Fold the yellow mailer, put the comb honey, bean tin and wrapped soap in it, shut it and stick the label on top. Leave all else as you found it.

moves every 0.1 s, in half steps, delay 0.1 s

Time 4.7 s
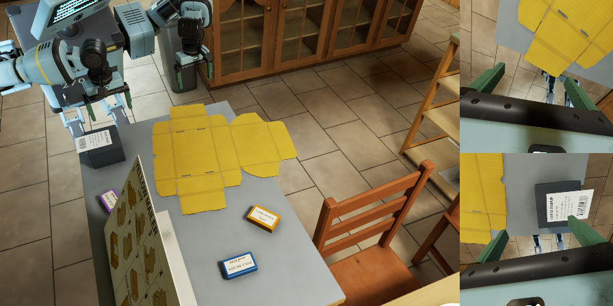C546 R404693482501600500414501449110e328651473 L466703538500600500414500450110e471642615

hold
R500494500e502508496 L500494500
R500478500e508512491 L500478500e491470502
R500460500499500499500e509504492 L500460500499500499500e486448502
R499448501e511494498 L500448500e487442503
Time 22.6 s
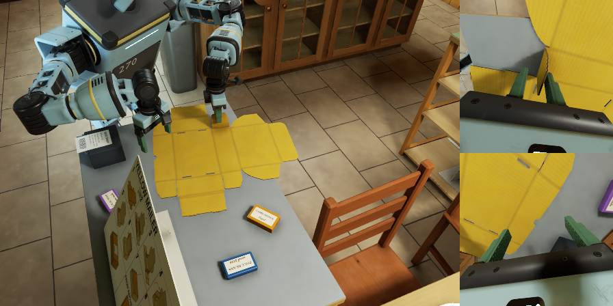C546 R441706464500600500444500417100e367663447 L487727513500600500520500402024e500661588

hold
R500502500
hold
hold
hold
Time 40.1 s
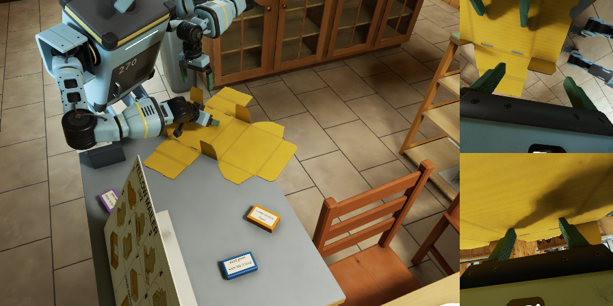C546 R479732520538570560415501553079e390684453 L467714549506600496416507554108e510654613

R497532500
hold
R496532498496500504500
hold
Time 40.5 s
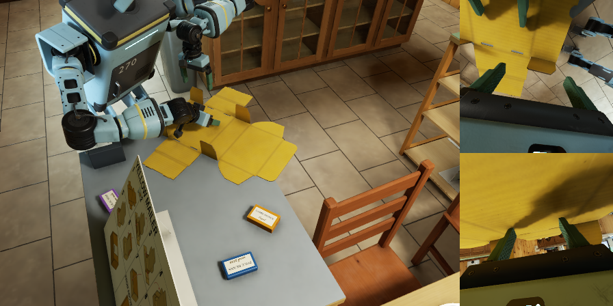C546 R480732520539569561415501553079e390685453 L467714549506600496416507553108e510653613

hold
L503500497
hold
L503500497
L504500496
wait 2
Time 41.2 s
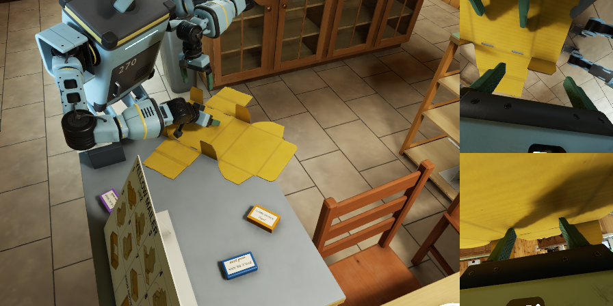C546 R480732520540569561416501554079e389685453 L467714549506600496416507553108e510654612

hold
L509538498
L516570497500498500500
L519556494
L518518490
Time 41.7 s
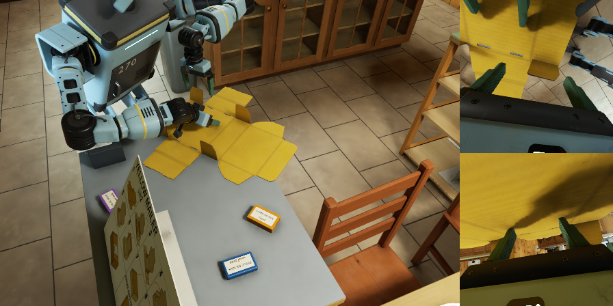C546 R480732520540569561416501554079e389685453 L468721549506600496415507553108e511658612

L521490487
L528474483e497482503
L540468475e497480503
L549470470e498482504
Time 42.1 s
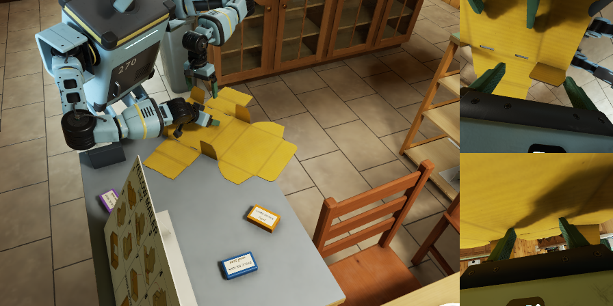C546 R479732520540569561416501554079e389685453 L472721547506600497415507553109e511658613

L556480467497500497500
L560488465498500494500
L560500465495498491500
L557510465494498490500
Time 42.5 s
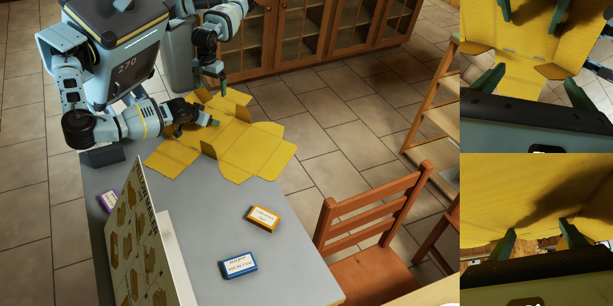C546 R479732520540569561416501554079e389684453 L480715541505600496415506553109e510656613

L550520469495500488500
L540520475495500488500
L518492490500500500500
L506464498506500510500
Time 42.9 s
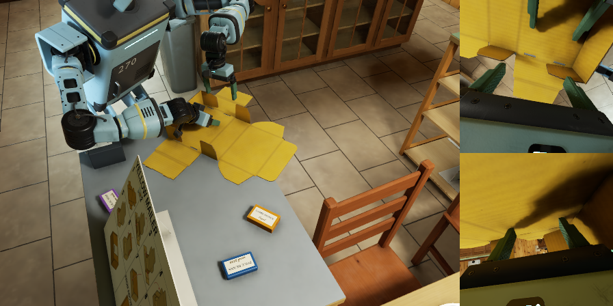C546 R480732520540569561416501554079e389684453 L490716535510599494416512552107e510657611

L531468481506500510500e494486484
L562494461505500509500e490498471
L574514453505500509500
L568526459505500509500
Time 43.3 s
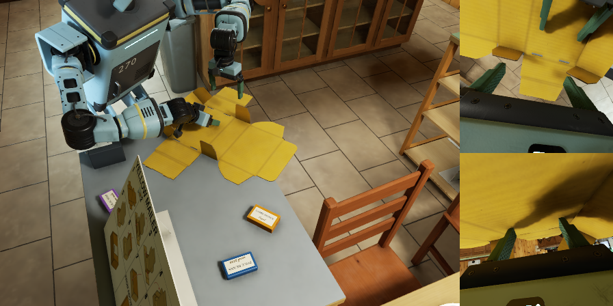C546 R479732520540569561416501554079e389684453 L497711531503600498415504552108e509656608

L546550473506500510500
L522570486506500510500
L503552497504500507500
L491518505
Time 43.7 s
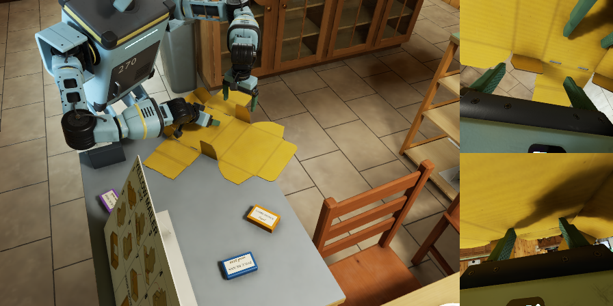C546 R480732520540569561416501554079e389684453 L507721525495600503415494552108e507664600

L481490512501500501500
L475476514503500503500
L466470519505502509500e502480509
L457472524509502513500
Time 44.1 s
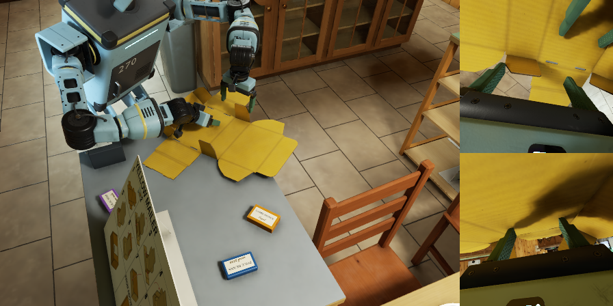C546 R480732520540569561416501554079e389684453 L505721526494600503415493552109e508663602

L453476528512500516500
L449482529512500519500
L447494531512502519500
L450504531512502516500
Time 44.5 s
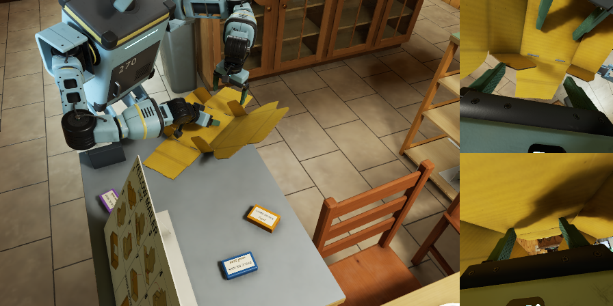C546 R480732520540569561416501554079e389685453 L495713532486599508416483551108e509661604

L454516527509502513500e505508512
L462524523508500512500
L469528519
L476528516
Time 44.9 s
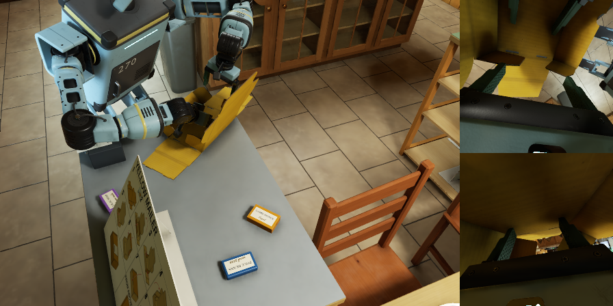C546 R479732520540569561416501554079e389685453 L486713537479597512417476551107e510661607

L481524514504502504500
L484520512501500499500
L490524506496500490500
L496526504491500484500
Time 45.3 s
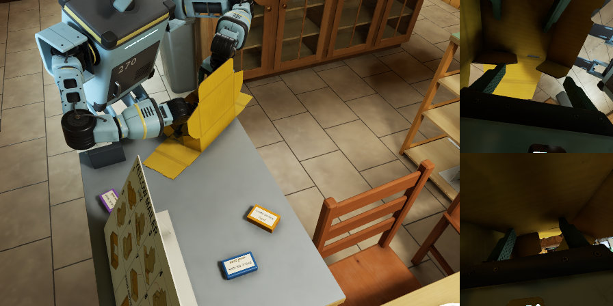C546 R479732520540569561416501554079e389685453 L481715540479597512418476551107e510662609

L504524499
L513522494503500503479
L522526489
L525528486503500500466
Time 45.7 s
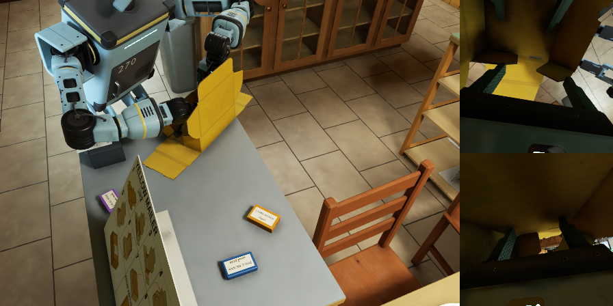C546 R479732520540569561416501554079e389685453 L481717540487599507416485552102e511662610

L522534489500500494500
L518536490496500490474e500502500
L516538491491500484500
L513536494490500480479
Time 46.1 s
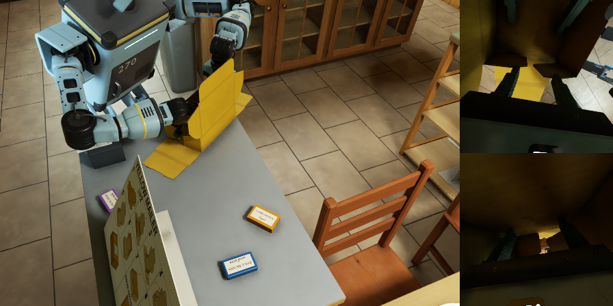C546 R479732520540569561416501554079e389684453 L485717538487599507416485552060e510662609

L509530498494500484500
L501520501499502493504
hold
hold
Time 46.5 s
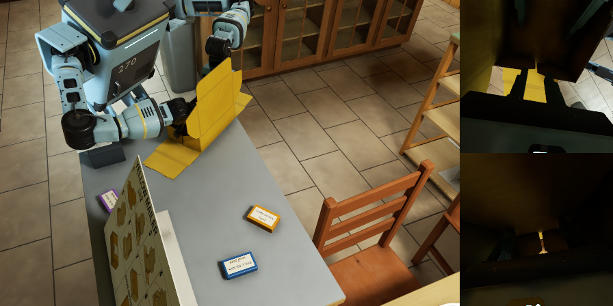C546 R479732520540569561416501554079e389684453 L487719536498600501415498552031e511660610

L500520503
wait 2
R503510503
R504488502496496504500
R490460480
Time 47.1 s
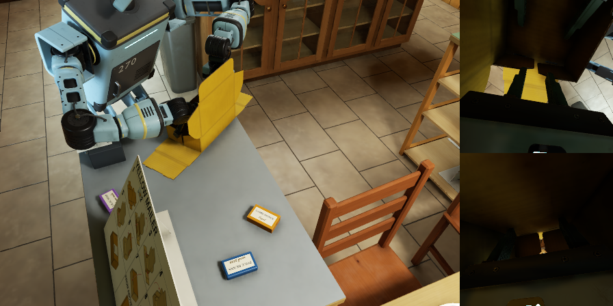C546 R479732520539570560416501554079e390684453 L487719536498600501415498553036e510660610

R468434448
R456430432499498501500
R455436431497494500500e440464481
R451448426493488498500
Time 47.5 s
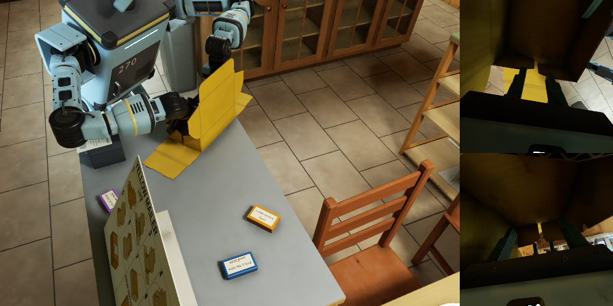C546 R474720511537571560415500552079e382679450 L487719536498600501415498553036e510660610

R447462419489480499500
R446474415485472498500
R444482413480466496460
R446490415478460496460
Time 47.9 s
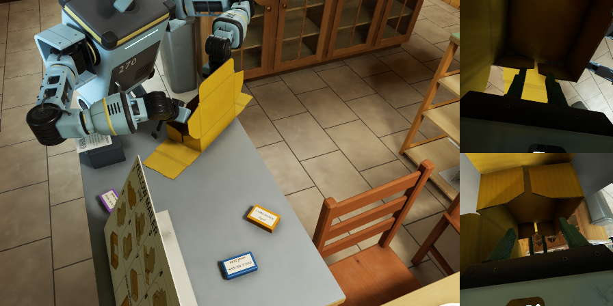C546 R462711494530575559408506540079e370674447 L487719536498600501415498553036e511660610

R450498419475454496460e483486499
R452506425471448494460e492484499
R455514428466442492460e497488500
R457522431464438492500e497494500
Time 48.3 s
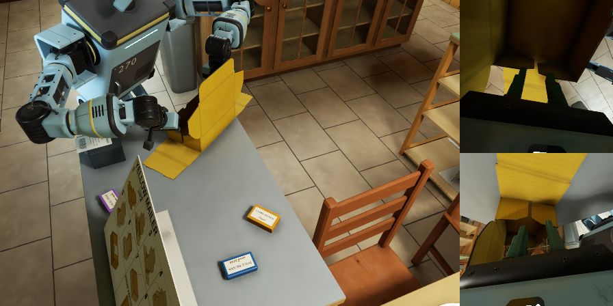C546 R450709477516585551401515506026e366671447 L487719536498600501415498553036e510660610

R462524432464434492500e497494500
R466530437462432493500e494496500
R468536440461432492500e489500499
R473546449462434491500e480506499
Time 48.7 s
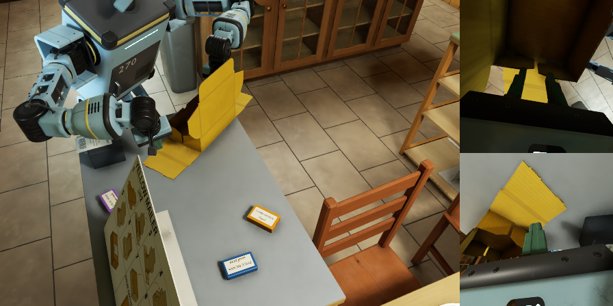C546 R441714463501595530412515455000e364670447 L487719536498600501415498553036e511660610

R478558460464436492500e477512499
R485566474472450493500e482516500
R492566485483468496500
R498558491490486498500
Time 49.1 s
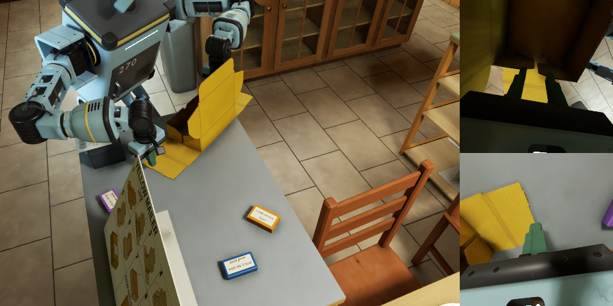C546 R436726454499600504442503419000e360672447 L487719536498600501415498553036e511660610

R500546497497496500500
R500524500
hold
hold
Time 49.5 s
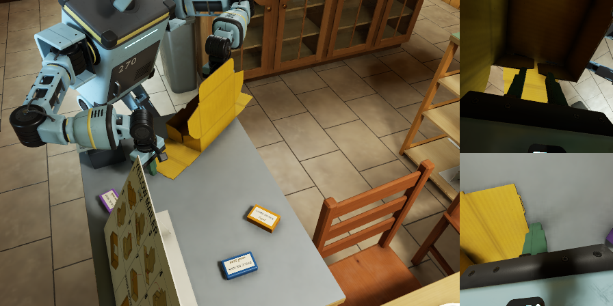C546 R436734453500600500447500415000e359675447 L487719536498600501415498553036e510660610

R505506509
R507502517
R509494519506500498500
R506482510513500494500
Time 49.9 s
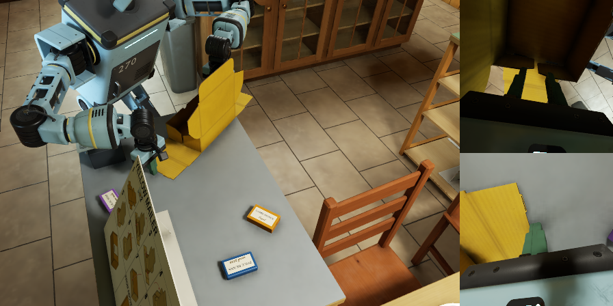C546 R436734454500600499447500415000e360675447 L487719536498600501415498553036e510660610

R509466510521500487500
R510456515526500485500
R514450522529500482500
R518450527529500482500
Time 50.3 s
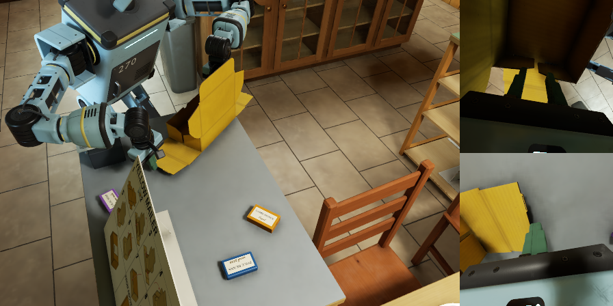C546 R437729455506599509447511416000e356674447 L487719536498600501415498553036e510660610

R524454533529500482500
R524466533528500483500
R516506524519500488500
R509536513
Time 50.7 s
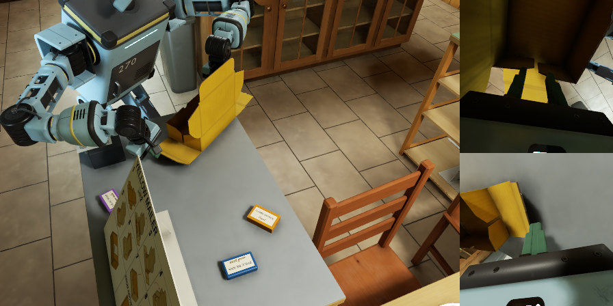C546 R440719460518594529450534420000e353674447 L487719536498600501415498553036e510660610

R512510519509500498500e504500499
R521462527510500494516
R525444534512500492500
R527454540513500494529
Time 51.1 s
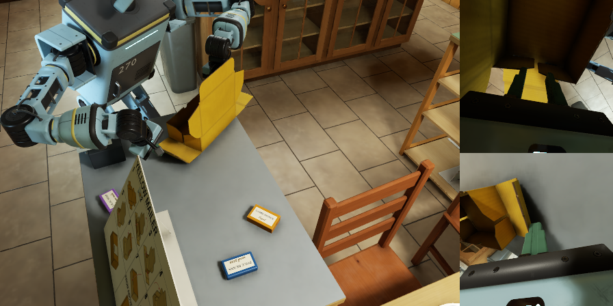C546 R442721464523590536452543423000e353675447 L487719536498600501415498553036e511660610

R531470547513500494500
R535480555512500492516
R539490562510500494500
R540498563509500495500
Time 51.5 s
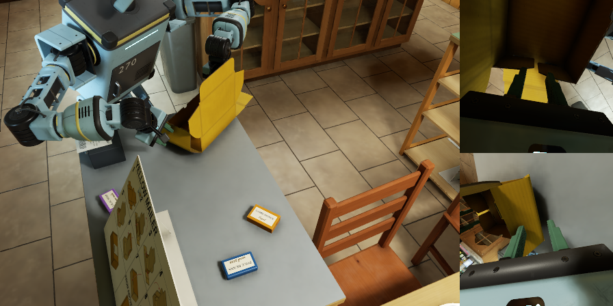C546 R448711473528585544455552427040e357674447 L487719536498600501415498553036e511660610

R539508559509500495500e533504501
R534516550509500495500
R522520531515500492500
R509522513519500488497
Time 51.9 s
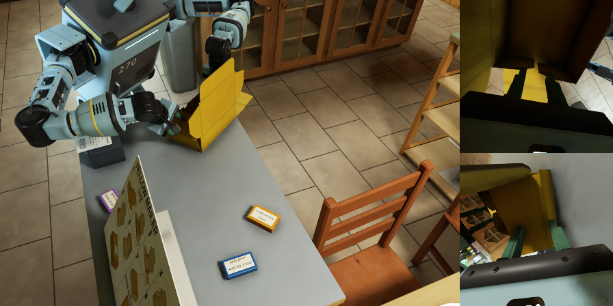C546 R457711488532580551458560432046e364675447 L487719536498600501415498553036e511660610

R501524501518500490500
R500524500509500495497
R501522499493500507500
R501520499475500517496
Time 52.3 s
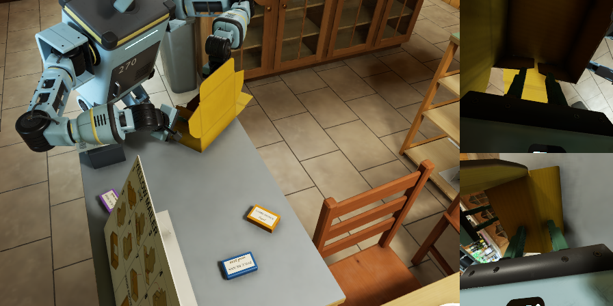C546 R458715490537571559463570439041e362680447 L487719536498600501415498553036e511660610

R501520499468500521500
R501520499466500522500
R501520499466500522500e546470504
R501522499465500521500
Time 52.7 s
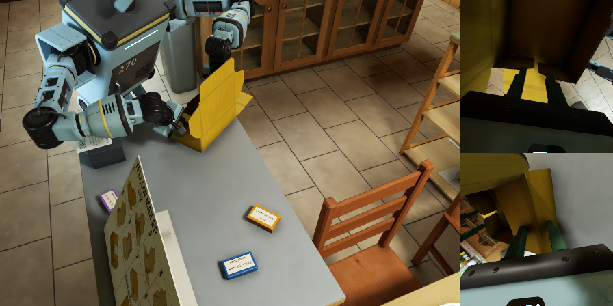C546 R459718490528585544455552427037e369677447 L487719536498600501415498553036e511660610

R502524496465502518500
R503528495462502515497
R503532495461502510500
R503536492460504506500
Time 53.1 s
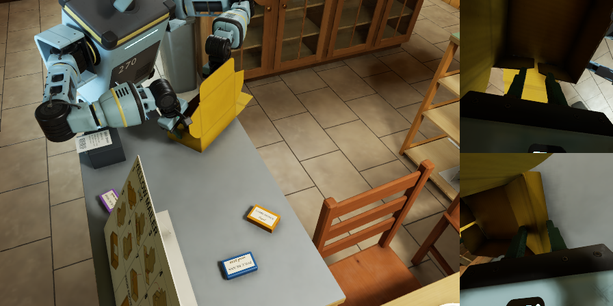C546 R459722490518595524450530419037e379671449 L487719536498600501415498553036e510660610

R506536489460504500500
R506534489464502492500
R508524488470500481500
R509514486476500473494
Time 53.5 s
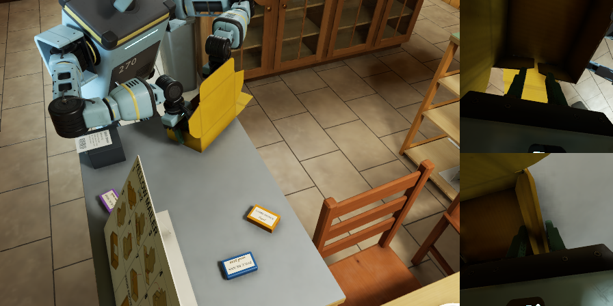C546 R460728490516599496447505415034e387670451 L487719536498600501415498553036e510660610

R508508485480502472500e481502493
R504504480483502475491
R503502479487502482500
R501502480491502490490
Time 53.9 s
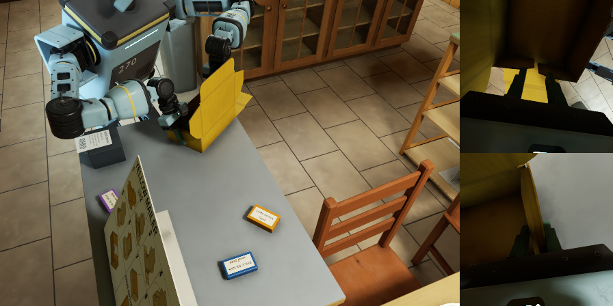C546 R462730488536591479448502415024e383671450 L487719537498600500415498553036e511660610

R500502484493502495490
R502504490494502500492
R501504492
R503504495499502501496
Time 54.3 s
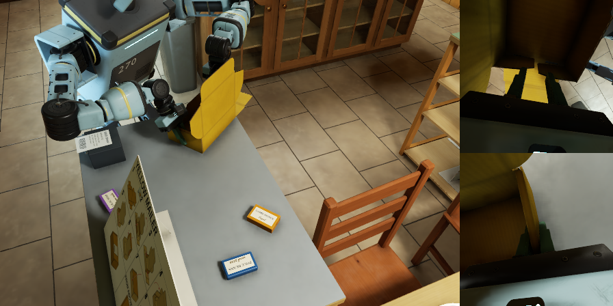C546 R461730486541588476448501415011e381671449 L487719536498600501415498553036e511660610

hold
R504506496
R504516496
R502526496
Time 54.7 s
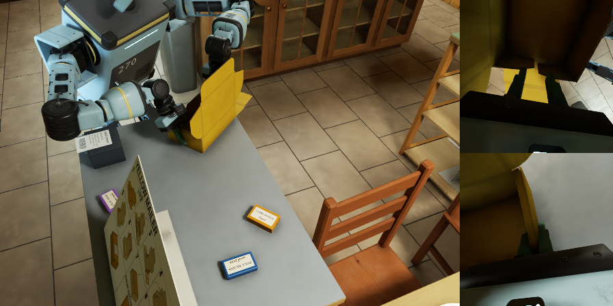C546 R461730486541588475448501415009e381671449 L487719536498600501415498553036e511660610

R502538496
R502544496
R502538496500502503503
R502534496500502503497
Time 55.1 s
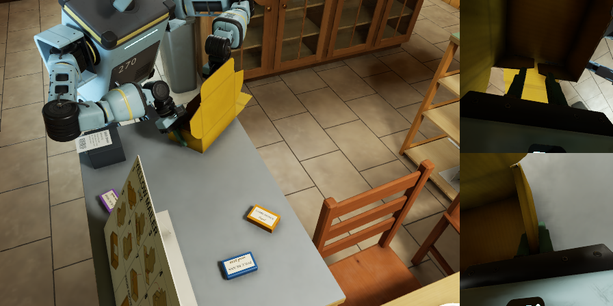C546 R461731486542587475448500415010e381673449 L487719536498600500415498553036e511660610

R503520495500502500495
R503506495
R504504496
R504504496499502499497
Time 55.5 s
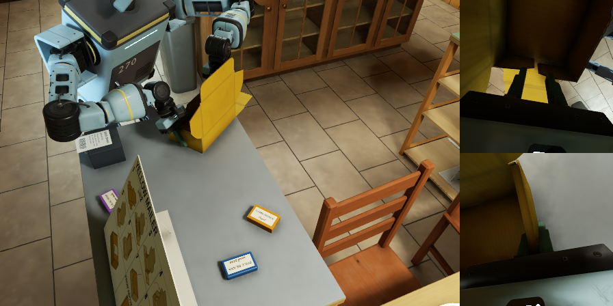C546 R461732486540588476448500415009e382673449 L487719536498600501415498553035e511660610

hold
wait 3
L499504501
L500490506501496501500
L507474520500482500500
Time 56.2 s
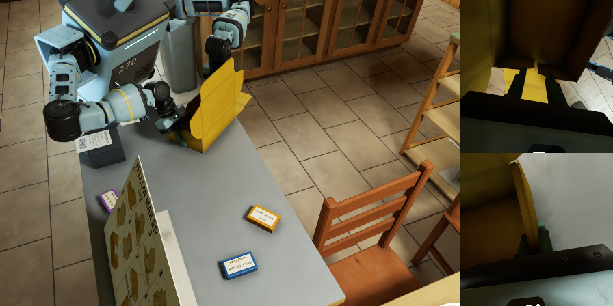C546 R461732486540588476448500415009e382673450 L487719536498600501415498553035e510660610

L518466538500466500500
L528478550500448500500e511480557
L533496556501434499463
L535506557501430499500
